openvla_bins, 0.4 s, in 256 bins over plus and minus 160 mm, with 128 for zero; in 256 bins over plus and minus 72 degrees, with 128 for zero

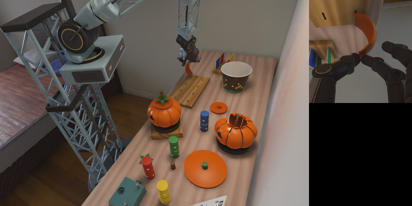R 251 -293 1307, 29 17 94, -85 -40 33, 0, tips 0 -12 175, 30 51 178, 0 11 175, -30 50 178. Base. Camera 818, -14 -76 -64

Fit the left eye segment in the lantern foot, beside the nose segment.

127 123 125 128 128 128 1 128 128 128 128 128 128 128 128 128 128 128 128 128 128 128
